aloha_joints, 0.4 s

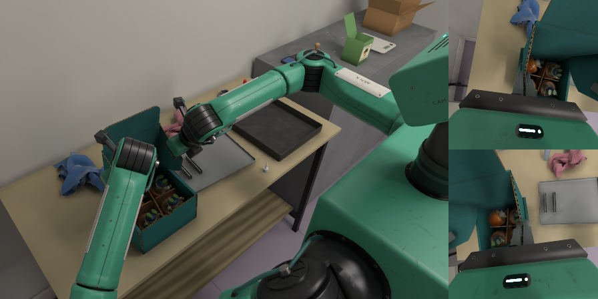R joints 89 10 -94 98 -125 84 89, 620 74 246, 54 2 -84, 3 -100 -1, 3. L joints 45 42 -37 118 -140 99 46, 617 254 247, 54 1 -84, 1 -100 0, 3. Torso joints 695. Base. Camera 31 467 906, 52 -52 -68, -68 -74 4
[0.783, 0.726, -0.647, 2.061, -2.438, 1.724, 0.803, 0.02, 1.553, 0.176, -1.632, 1.704, -2.174, 1.473, 1.545, 0.02, 0.695, 0.000, 0.000, 0.000]

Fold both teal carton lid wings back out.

[0.856, 0.708, -0.674, 1.981, -2.354, 1.764, 0.785, 0.04, 1.556, 0.166, -1.598, 1.627, -2.080, 1.469, 1.466, 0.04, 0.696, 0.000, 0.000, 0.000]
